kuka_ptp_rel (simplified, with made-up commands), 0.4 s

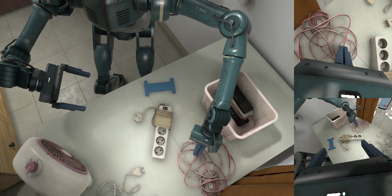R joints 69 25 -36 90 -76 85 -34, 481 -16 317, -7 85 -52, 100 8 0, 110. L joints -66 130 31 75 -47 29 -22, 604 399 60, 47 -18 -86, -35 -94 1, 2. Torso joints 286. Camera 746 217 911, -40 -4 -92, -8 100 -1

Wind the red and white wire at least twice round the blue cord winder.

R: PTP_REL {A1 -3.19, A2 -0.32, A3 -0.56, A4 -0.51, A5 -0.17, A6 -1.15, A7 -3.71}
R: GRIP(66.4)
L: PTP_REL {A1 8.08, A2 -0.33, A3 -1.98, A4 3.85, A5 -0.92, A6 4.26, A7 1.54}
L: GRIP(0.4)
